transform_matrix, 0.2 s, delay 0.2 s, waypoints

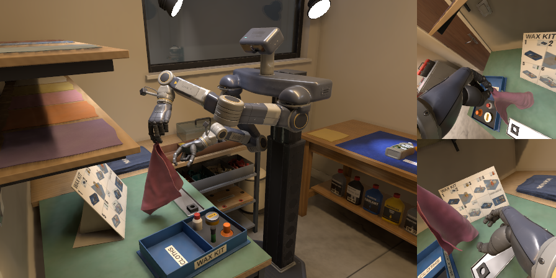R 424 -112 1004, 66 48 -58, 59 -81 0, 49, tips 15 15 125, 23 80 126, 7 79 126, -10 40 66, -21 39 60. L 563 -27 1177, 0 0 -100, -73 -68 0, 0, tips 16 -50 121, 26 -53 125, 2 -51 124, -10 -43 56, -22 -42 51. Base. Camera 955 988 1576, -49 -80 -35, -85 53 -3
right matrix: 0.466 0.586 0.663 0.424 0.338 -0.811 0.478 -0.112 0.818 0.001 -0.576 1.004; gripper: 0.049; thumb: 0.015 0.015 0.125; index: 0.023 0.080 0.126; middle: 0.007 0.079 0.126; ring: -0.010 0.040 0.066; little: -0.021 0.039 0.060
left matrix: 0.681 -0.732 0.000 0.563 -0.732 -0.681 0.000 -0.027 0.000 0.000 -1.000 1.177; gripper: 0.000; thumb: 0.016 -0.050 0.121; index: 0.026 -0.053 0.125; middle: 0.002 -0.051 0.124; ring: -0.010 -0.043 0.056; little: -0.022 -0.042 0.051
base: 0.000 0.000 0.000

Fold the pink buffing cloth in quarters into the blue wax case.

right matrix: 0.464 0.593 0.658 0.439 0.343 -0.805 0.483 -0.066 0.816 0.001 -0.577 0.997; gripper: 0.033; thumb: 0.015 0.023 0.124; index: 0.023 0.073 0.125; middle: 0.007 0.073 0.125; ring: -0.010 0.041 0.065; little: -0.021 0.040 0.058
left matrix: 0.681 -0.732 -0.001 0.562 -0.732 -0.681 0.000 -0.027 0.000 0.001 -1.000 1.176; gripper: 0.001; thumb: 0.019 -0.070 0.109; index: 0.020 -0.040 0.119; middle: 0.005 -0.039 0.117; ring: -0.010 -0.043 0.057
base: 0.000 0.000 0.001
